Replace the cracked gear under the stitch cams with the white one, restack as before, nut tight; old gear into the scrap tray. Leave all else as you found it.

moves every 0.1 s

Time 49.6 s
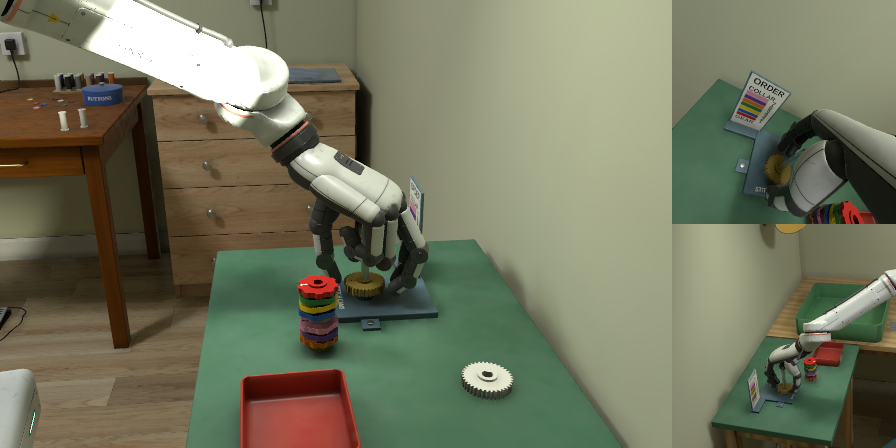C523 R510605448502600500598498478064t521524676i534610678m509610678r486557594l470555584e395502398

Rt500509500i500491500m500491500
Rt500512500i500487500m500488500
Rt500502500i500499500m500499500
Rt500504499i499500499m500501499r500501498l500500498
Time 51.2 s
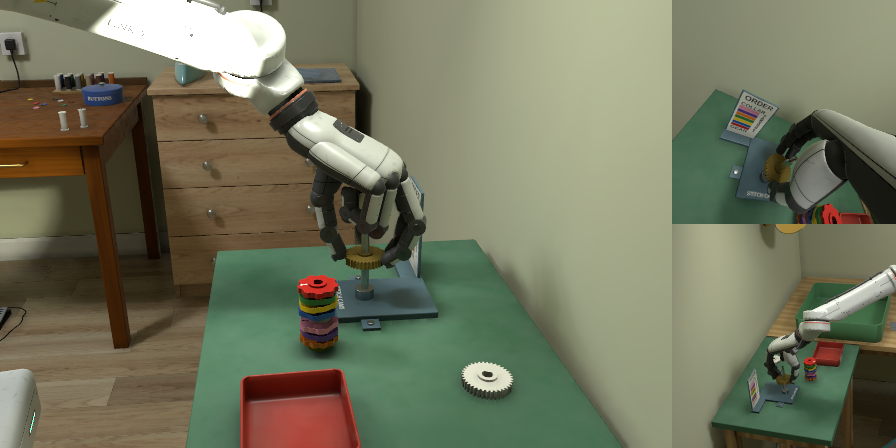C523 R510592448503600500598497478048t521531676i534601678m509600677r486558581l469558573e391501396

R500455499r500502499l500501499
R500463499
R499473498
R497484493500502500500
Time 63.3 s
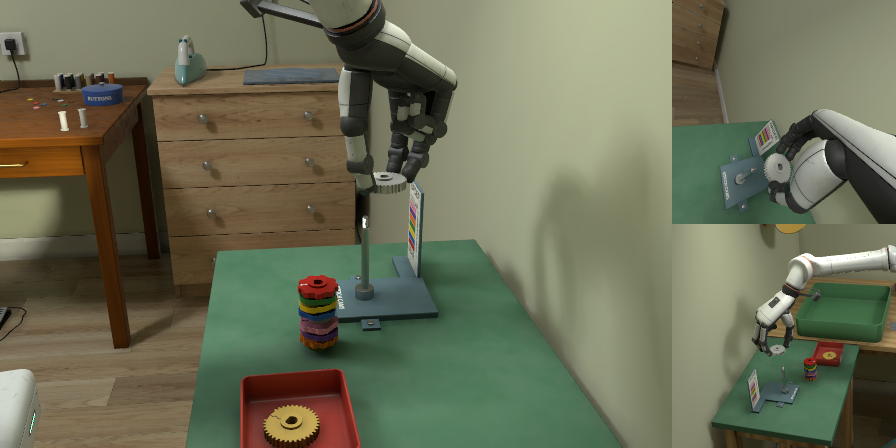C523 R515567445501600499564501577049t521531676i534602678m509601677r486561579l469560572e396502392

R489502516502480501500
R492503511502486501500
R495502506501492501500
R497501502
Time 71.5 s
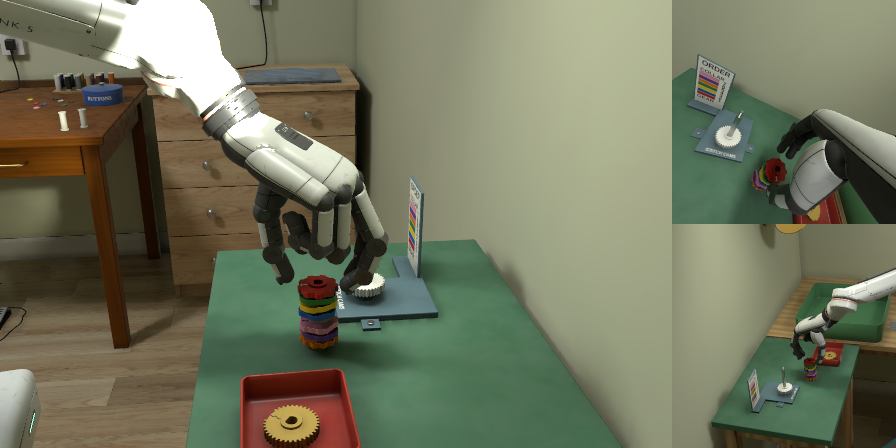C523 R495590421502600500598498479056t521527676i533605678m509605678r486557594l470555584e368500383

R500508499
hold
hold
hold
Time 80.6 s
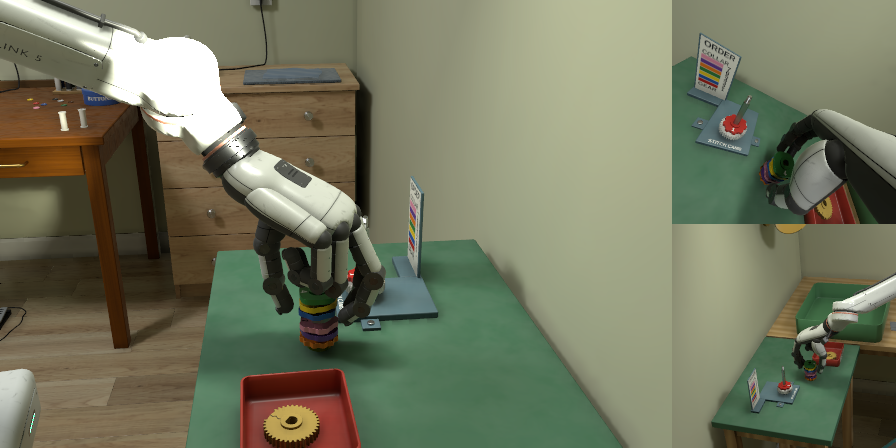C523 R494600421503600499598497478057t522527677i534606678m509605678r486557594l469556585e371500384

hold
R500499500
Rt500503500i500497500m500497500
Rt500509500i500491500m500491500
Rt499512500i500487500m500488500
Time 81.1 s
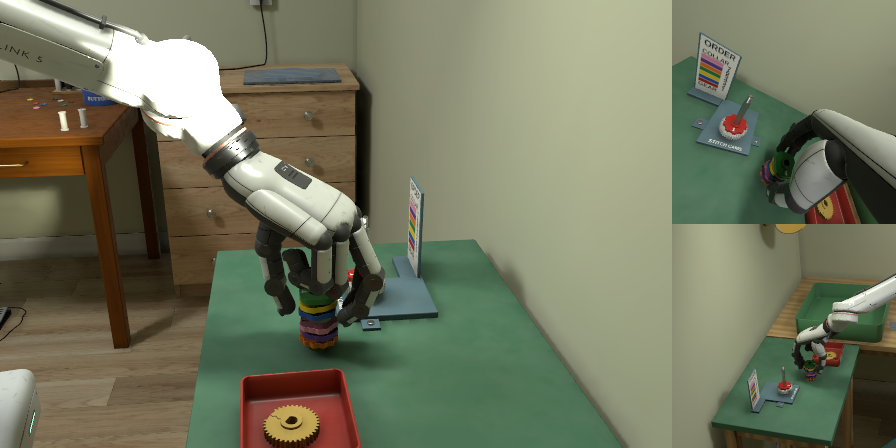C523 R494600421503600499597497478050t522530677i534602678m509602678r486557594l469556585e371500384

Rt499511500i500494500m500495500
Rt500499500m500499500
Rt501503499i499497499m500498499r500500499l501500499
Rt501508498i499494499m500494498r500500496l501501496
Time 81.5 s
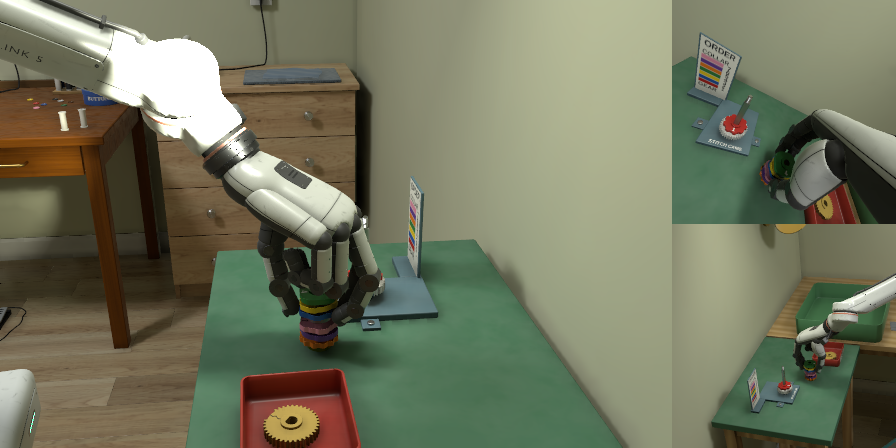C523 R494600421503600499597497478041t521534677i534597678m509597678r486557593l470555585e371500384

Rt501513497i499493498m500494498
R500498499r500500496l501501496
R500493499t501513497i499493498m500494498r500500496l501501497
R500485500r500500496l501501497
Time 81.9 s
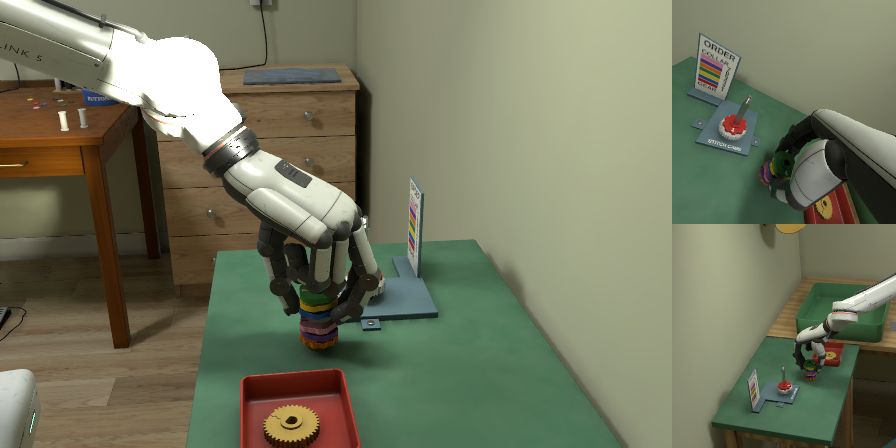C523 R494599421503600499597497478038t521536676i534596678m509595678r486557588l470557580e370500384

R500476501r500501496l500501497
R501470503r500501496l500500497
R505464508r500501496l500501497
R508463514
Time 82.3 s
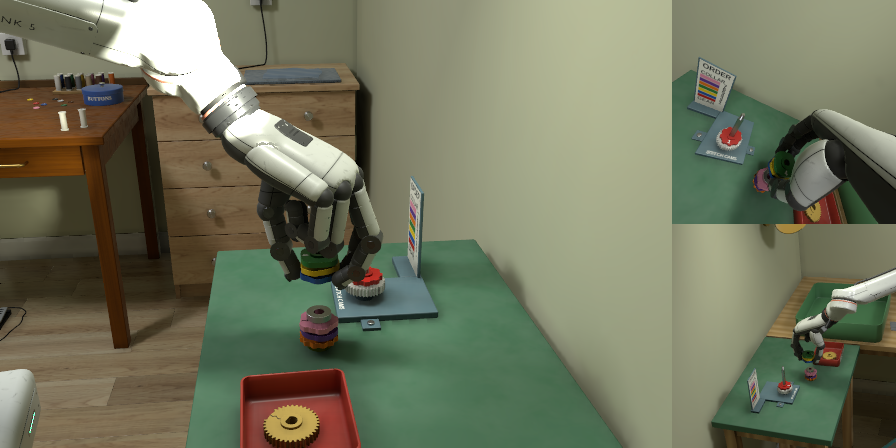C523 R495586423503600499597497478038t521536676i534596678m509595678r486558583l470558576e368500383

R513470523r499501497l500501497
R517479530
R520490535
R521496537r500502499l500501499
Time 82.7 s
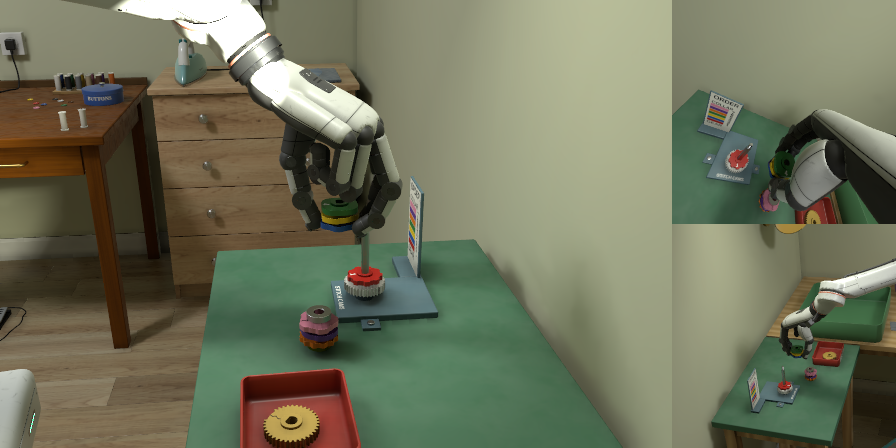C523 R502577435503600499597497478038t521536676i534596678m509595678r486558580l469559573e378500387

R519500534
R515501526
R510502517r499502499
R505502511
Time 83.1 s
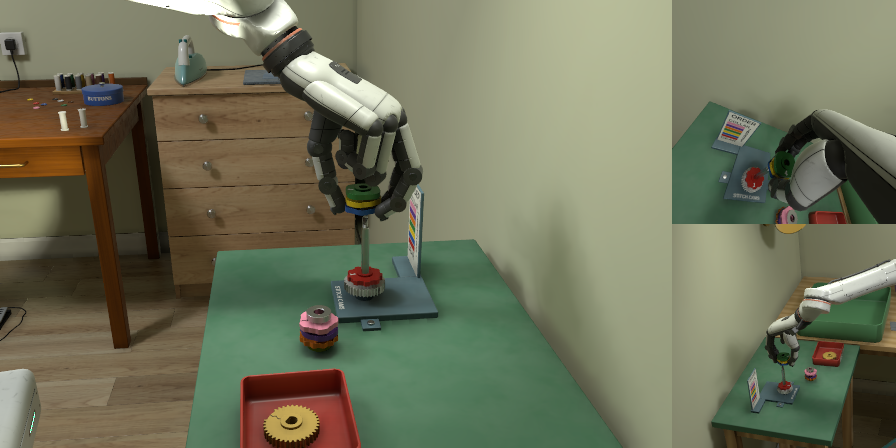C523 R509577447502600499597498478038t521536676i534596678m509595678r486560579l469560572e388501394

R502501504
hold
hold
R499499499
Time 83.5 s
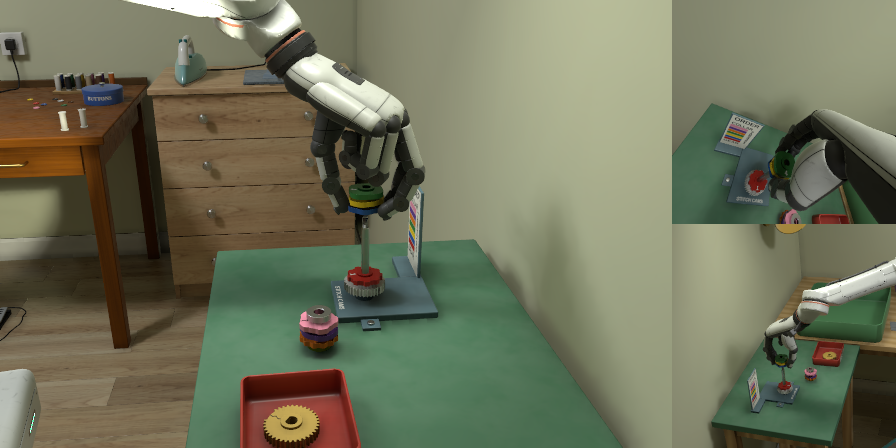C523 R510578448503600499597497478038t521536676i534596678m509595678r485561579l469560572e389501395

hold
hold
R499504499
R499509499
R499512499
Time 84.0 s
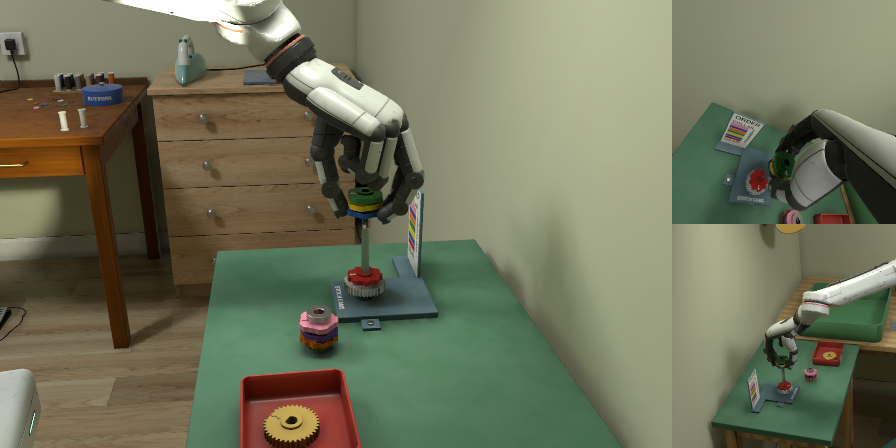C523 R509580449503600499597497478038t521536676i534596678m509595678r485561579l469560572e389501395

R499514499
R500514499
R500515499
R499514499
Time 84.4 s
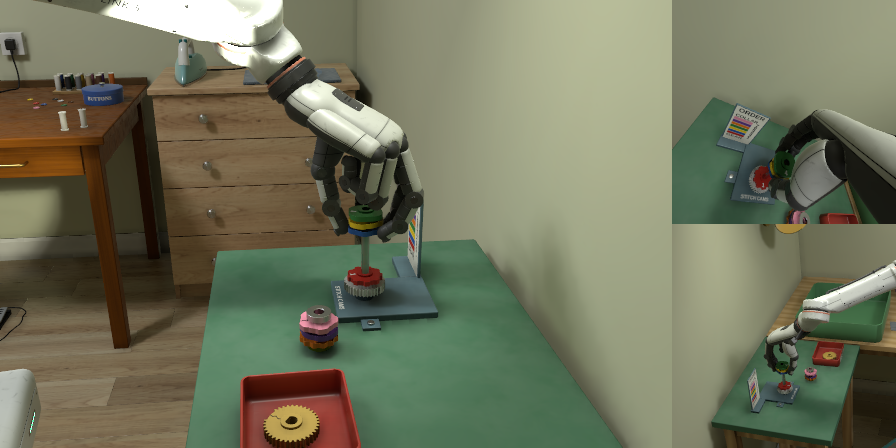C523 R509586448503600499597497478038t521536676i534596678m509595678r485561579l469560572e390501395

R499515500
R499516500
R499518500
R499519499
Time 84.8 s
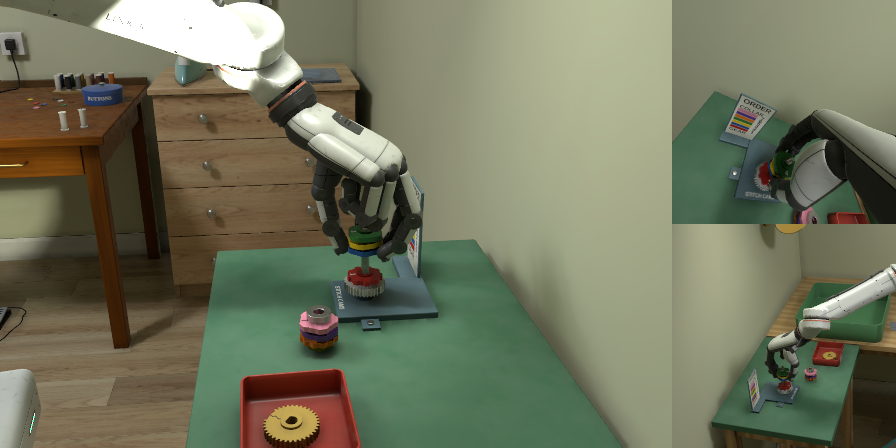C523 R509594448503600499597497478038t521536676i534596678m509595678r485561579l469560572e392501396

R500519500
R500514500
R499508499t502509498i500495499m499495498
R499503499t501503500i500498500m500498500
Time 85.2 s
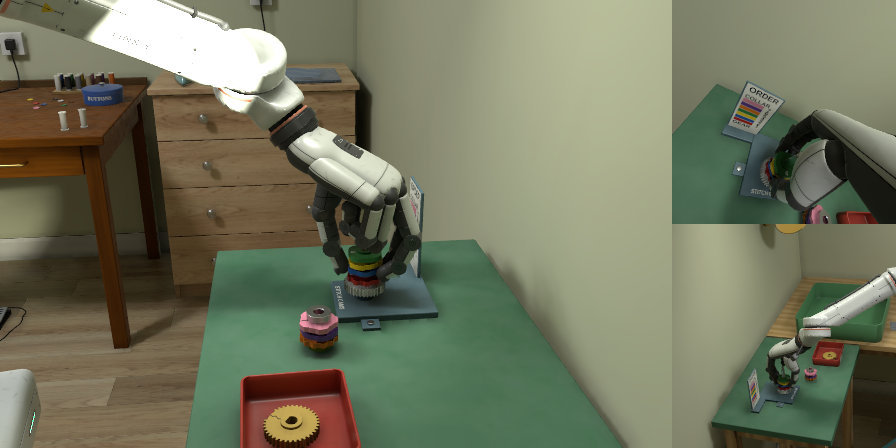C523 R509600448503600499598497478038t521536676i534596678m509595678r485561579l469560572e393502397

Rt500499500i500501500m500501500
Rt500499500i500501500m501502500
Rt500499500i500502500m500502500
Rt500498500i500503500m500502500
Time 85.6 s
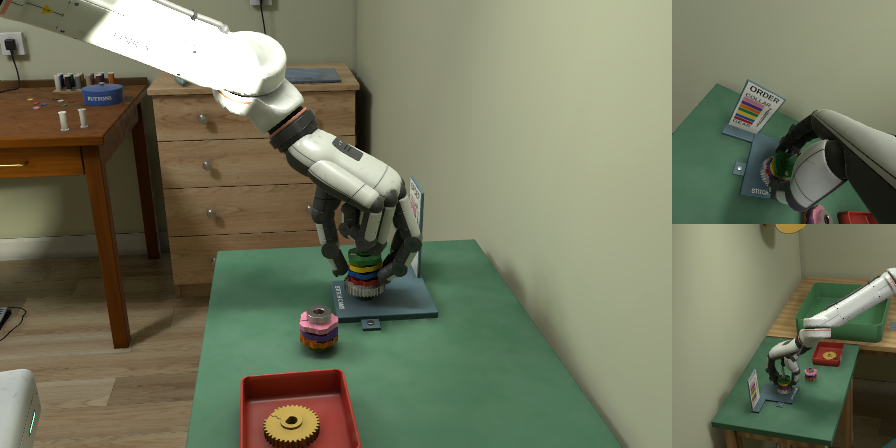C523 R509601448503600499597497478042t521534677i534598678m509598678r485561579l469560572e393502397

Rt500495500i500506500m500507500r500499502l500499502
Rt500493500i500507500m500508500l501497506
Rt500495500r500497508l501498504
Rr500498505l501498507
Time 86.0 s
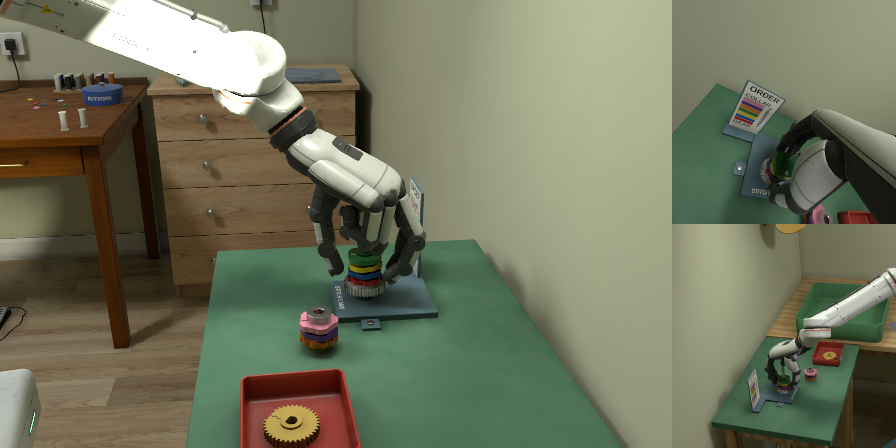C523 R509600449503600499597497478056t521528677i534605678m509605678r486559583l469557577e393502397

Rr501496506l500500505
Rr500497505
Rr500498504l501500502
Rr500500503l501500502
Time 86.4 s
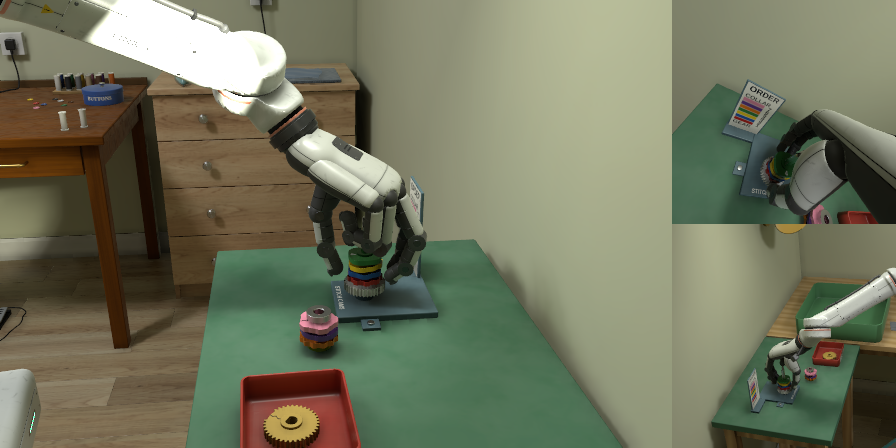C523 R509600448503600499597497478057t521527677i534605678m509606678r486555590l469557582e393502397

Rr500501502l501499502
Rr500501502
Rr500501502
R499498500l500499501
R499490500r500501501
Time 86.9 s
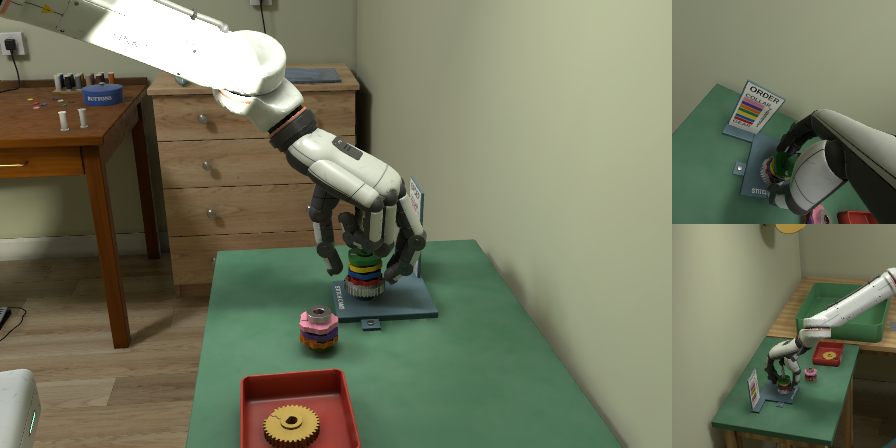C523 R509600449503600499597497478057t521527677i534605678m509606678r486557594l469556584e393502397

R500479499
R500466499
R499459499l501500500
R499459499
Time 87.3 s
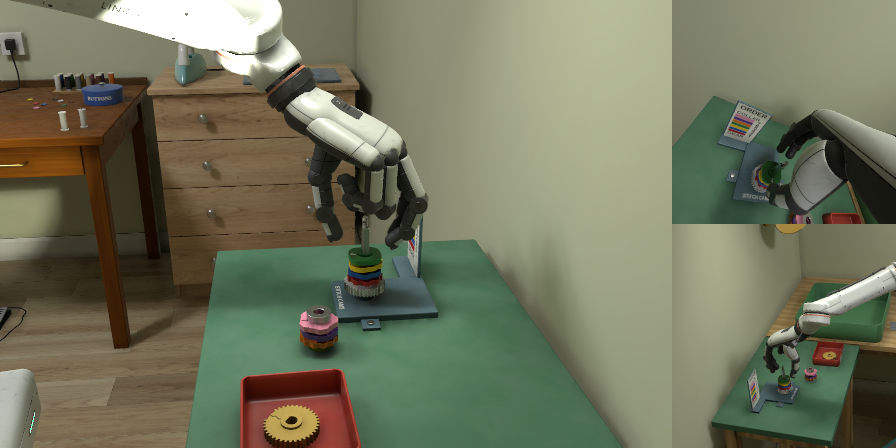C523 R509585449503600499597497478057t521527677i534605678m509606678r486557594l470555585e390501395

R499464499
R498474496
R496484492
R491491482
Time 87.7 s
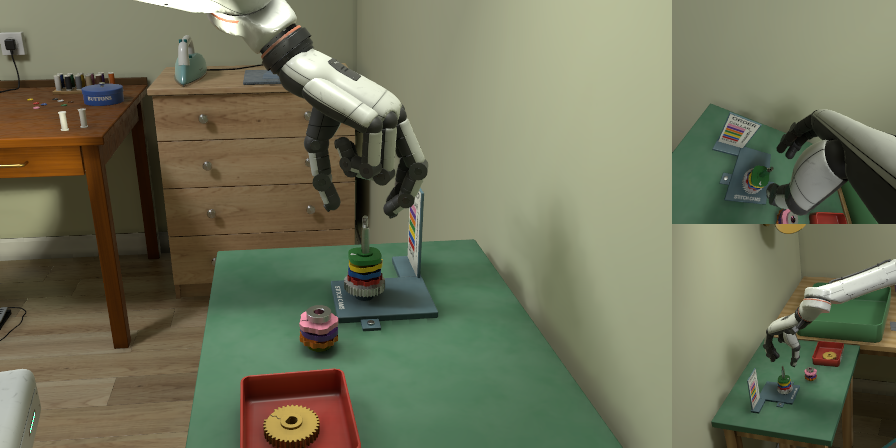C523 R508576446503600499598497478057t521527677i534605678m509606678r486557594l470555585e387501394

R484494471
R478497462
R476502456
R477513459
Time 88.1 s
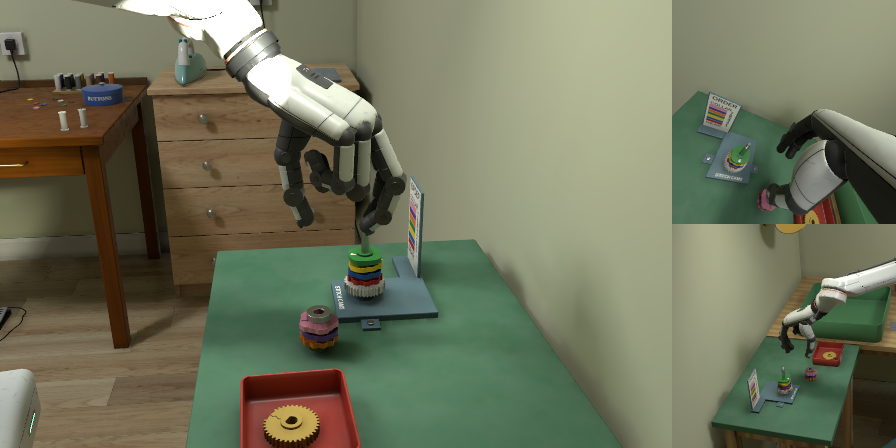C523 R499576430503600500598497478057t521527677i534605678m509606678r486557594l470555585e375500386

R481525466
R488534477
R493535487
R497529495
